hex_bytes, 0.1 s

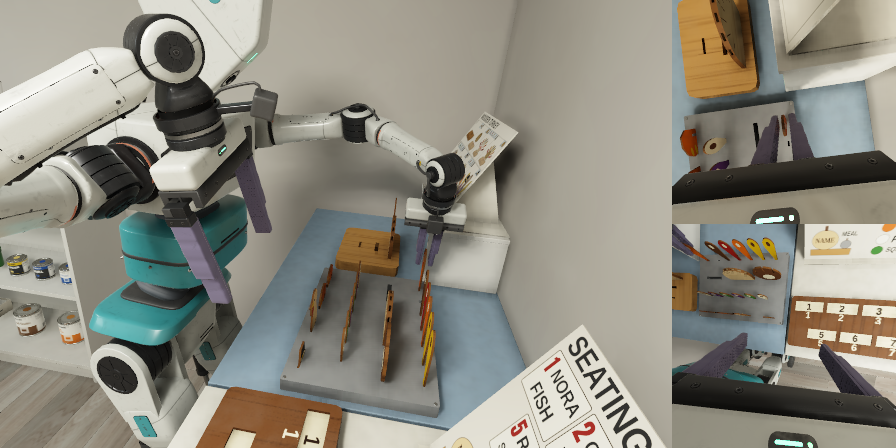R -107 250 468, 22 95 21, -20 25 -95, 128. L 250 443 868, 5 95 31, 99 0 -16, 18. Base. Camera 531, 3 39 92, 100 -7 0

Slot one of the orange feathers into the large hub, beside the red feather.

800800800800800800000800800800800800800DC0800800800
